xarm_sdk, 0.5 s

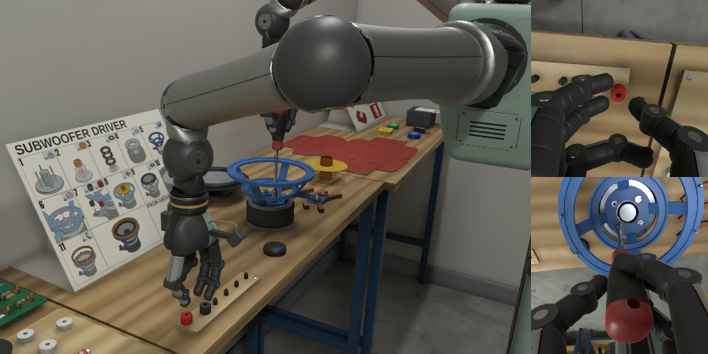R 501 23 1107, -10 0 -99, -5 -100 0, 28, tips 0 -19 144, 23 4 143, 0 27 146, -23 3 143. L 431 465 922, -1 0 -100, 1 100 0, 18, tips 0 18 145, 23 -15 147, 0 -17 146, -23 20 108. Base. Camera -15 1076 1380, 43 -84 -32, -88 -47 3
right.set_servo_cartesian([501.1, 23.4, 1106.6, 179.7, 5.7, -3.0])
right.set_gripper_position(191)
right.move_thumb(0.0, -19.3, 143.9)
right.move_index(23.0, 4.3, 143.5)
right.move_middle(0.0, 26.8, 146.1)
right.move_ring(-23.0, 3.2, 142.6)
left.set_servo_cartesian([430.6, 465.4, 922.0, 179.8, -0.7, 179.3])
left.set_gripper_position(120)
left.move_thumb(0.0, 18.0, 145.2)
left.move_index(23.0, -14.8, 146.6)
left.move_middle(0.0, -17.4, 146.4)
left.move_ring(-23.0, 20.5, 108.2)
base.move(0.0, 0.0, 0.0)

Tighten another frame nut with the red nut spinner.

right.set_servo_cartesian([502.6, 19.9, 1102.2, 179.1, 5.7, -66.5])
right.set_gripper_position(91)
right.move_thumb(0.0, -14.5, 142.6)
right.move_index(23.0, 5.4, 143.8)
right.move_middle(0.0, 18.9, 144.6)
right.move_ring(-24.0, 2.1, 141.6)
left.set_servo_cartesian([431.2, 465.2, 922.1, 179.8, -0.7, 179.3])
left.set_gripper_position(119)
left.move_thumb(0.0, 18.1, 145.1)
left.move_index(23.0, -14.5, 146.5)
left.move_middle(0.0, -17.5, 146.3)
left.move_ring(-23.0, 20.3, 107.9)
base.move(0.1, -0.1, 0.0)
